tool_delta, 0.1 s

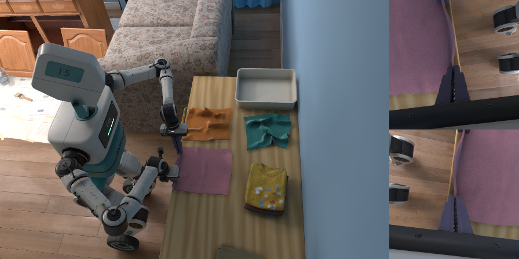R -266 1462 809, 14 96 23, 98 -11 -14, 3. L -243 1463 970, 6 96 -26, -98 10 15, 3. Base. Camera 1493, -9 79 60, 99 11 0

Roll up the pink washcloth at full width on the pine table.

R500507498515502504497 L500493499484503496497 B500500500
